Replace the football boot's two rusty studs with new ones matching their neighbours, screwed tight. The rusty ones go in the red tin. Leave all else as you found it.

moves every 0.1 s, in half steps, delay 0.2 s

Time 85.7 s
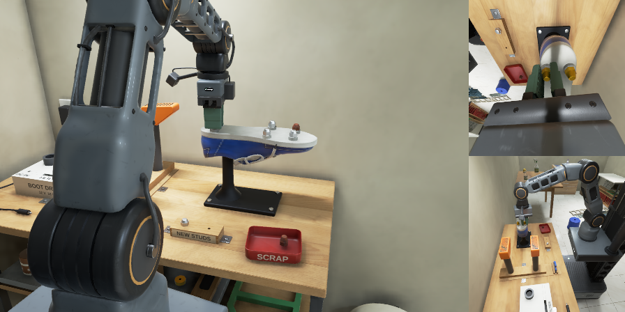C523 R487562451500600500534500594015e468491371

R500502500499586498500
R500500500499556498500
R500500500500528500500
hold
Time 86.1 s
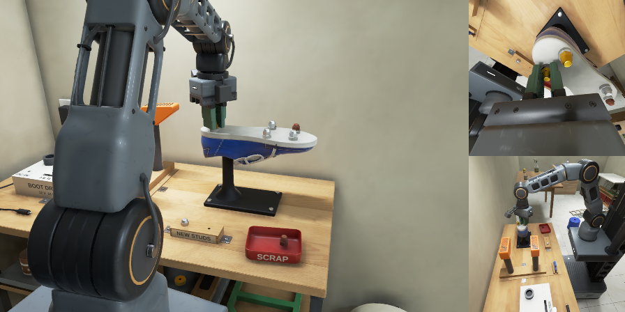C523 R487562451500600500582500558015e468491371

hold
R500500500500500500510
R500500500500500500508
hold
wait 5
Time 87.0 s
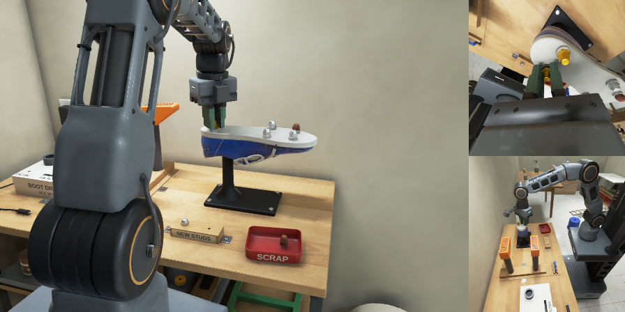C523 R487562451500600500586500551015e468491371

hold
hold
R500500500500472500500
R500500500500442500500
R500500500500414500500
